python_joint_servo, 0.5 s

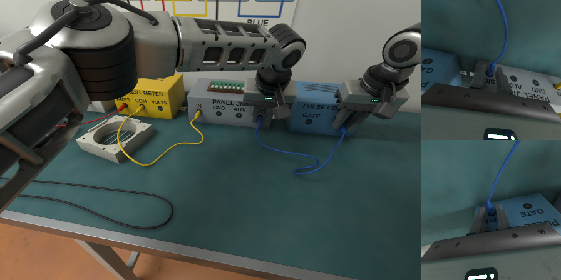R joints 104 52 -98 87 88 -81 40, 551 -301 52, 28 -2 -96, 8 100 0, 24. L joints 107 -8 -107 56 96 -72 61, 564 -88 50, 37 -3 -93, 8 100 0, 24. Torso joints 234. Base. Head 6 39. Camera 125 9 318, 77 8 -63, 10 -99 0
right.servo_j([1.814, 0.905, -1.713, 1.516, 1.536, -1.406, 0.694])
right.gripper.move(0.024)
left.servo_j([1.865, -0.145, -1.868, 0.985, 1.670, -1.259, 1.057])
left.gripper.move(0.024)
torso.move(0.234)
base.move(0.000, 0.000, 0.000)
head.move(0.101, 0.682)

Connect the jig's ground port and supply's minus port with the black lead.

right.servo_j([1.908, 0.881, -1.638, 1.534, 1.597, -1.538, 0.663])
left.servo_j([1.982, -0.077, -1.798, 1.070, 1.701, -1.376, 1.128])
